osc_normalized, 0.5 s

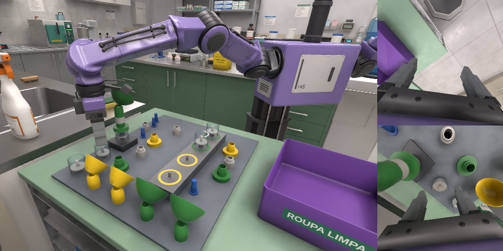R 268 -804 84, 0 1 -100, 97 25 0, 60. L 423 17 282, 0 0 -100, 0 100 0, 94. Base. Camera 810 -666 371, -88 19 -44, 20 98 4

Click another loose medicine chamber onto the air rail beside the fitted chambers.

[-0.001, -0.002, -0.061, 0.000, 0.000, 0.000, -0.27, 0.000, 0.000, 0.000, 0.000, 0.000, 0.000, -1.00, 0.000, 0.000, 0.000]
